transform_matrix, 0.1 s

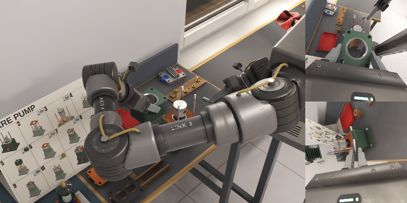R 372 -63 153, 58 53 -62, -17 -67 -73, 13. L 478 209 279, -11 -69 -72, -99 15 0, 82. Camera -101 934 1128, 45 -59 -67, -79 -61 0
right matrix: 0.799 -0.169 0.577 0.372 -0.524 -0.667 0.529 -0.063 0.295 -0.725 -0.622 0.153; gripper: 0.013
left matrix: -0.112 -0.988 -0.106 0.478 -0.706 0.154 -0.691 0.209 0.699 -0.002 -0.715 0.279; gripper: 0.082

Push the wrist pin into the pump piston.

right matrix: 0.758 -0.139 0.637 0.354 -0.571 -0.613 0.546 -0.033 0.314 -0.778 -0.544 0.150; gripper: 0.008
left matrix: -0.112 -0.988 -0.106 0.477 -0.700 0.154 -0.698 0.210 0.706 -0.004 -0.709 0.283; gripper: 0.072
